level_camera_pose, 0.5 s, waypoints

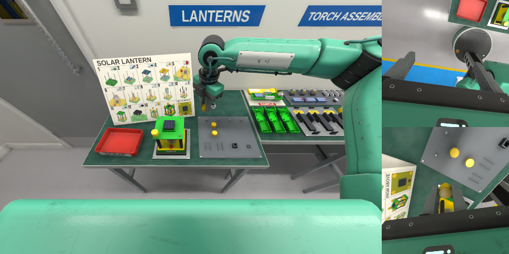R 59 364 392, 0 100 -1, 63 0 -78, 23. L -466 -52 179, 0 100 0, 100 0 0, 110. Base. Head 0 52. Camera 513, 0 79 62, 100 0 0
R515591348500600499563500422023 L384487295500600500600500500110 B500500500 E500500

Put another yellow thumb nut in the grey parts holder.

R516615348500600499486499401000 L383487295500600500600500500110
